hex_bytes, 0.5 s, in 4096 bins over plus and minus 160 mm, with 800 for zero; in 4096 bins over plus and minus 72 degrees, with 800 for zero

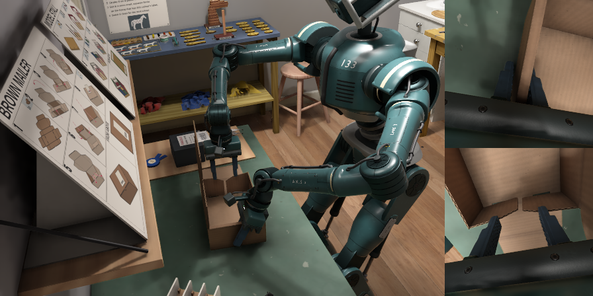R -61 799 1155, 0 100 -2, -99 0 -15, 56. L -32 857 916, -45 89 -7, -13 1 99, 17. Base. Camera 884, -4 52 85, 100 9 0

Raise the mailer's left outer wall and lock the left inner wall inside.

8008008008008008007DD7E47CC8478507FF828D6F800800800
